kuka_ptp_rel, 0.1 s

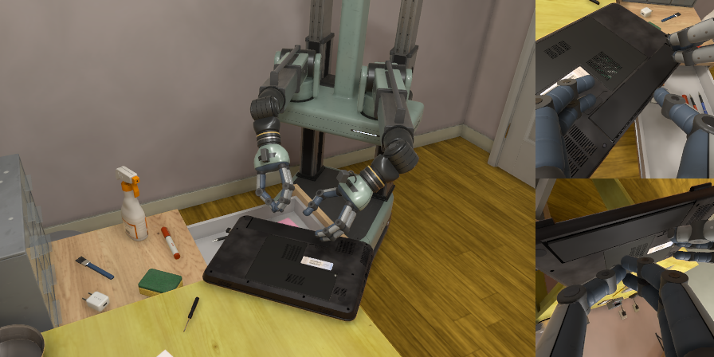R joints -17 99 262 18 -56 -84, 833 134 332, 57 44 -69, -24 90 37, 0, tips 0 -7 146, 12 4 147, -12 4 147. L joints 18 96 263 49 -74 26, 832 236 316, 55 -58 -60, -68 -73 7, 66, tips 0 42 145, 12 -41 147, -12 -41 147. Torso joints 373. Camera 1652 529 1000, -74 -38 -55, -46 89 1

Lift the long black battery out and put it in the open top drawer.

R: SET_thumb({thumb_x 0.0, thumb_y 5.6, thumb_z -3.2})
R: SET_index({index_x 0.0, index_y -3.7, index_z -2.1})
R: SET_middle({middle_x 0.0, middle_y -3.8, middle_z -2.1})
L: PTP_REL {A1 0.23, A2 0.10, A3 0.2, A4 -0.52, A5 -0.03, A6 1.23}
L: GRIP(66.0)
